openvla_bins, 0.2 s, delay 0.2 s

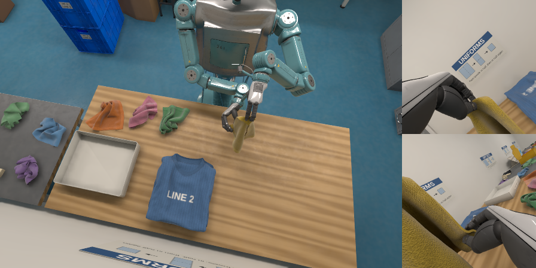R 160 -24 1074, 22 95 -24, -98 21 -7, 0, tips 14 46 121, 22 57 125, 4 55 123. L 191 -72 870, -10 79 61, 17 -59 79, 0, tips 17 -43 123, 21 -58 126, 3 -58 125. Base. Camera 1982, -1 -37 -93

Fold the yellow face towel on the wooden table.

128 128 128 128 128 128 0 128 128 128 127 127 128 128 128 128 128 128 128 128 128 128 0 128 128 128 128 128 128 128 128 128 128 128 128
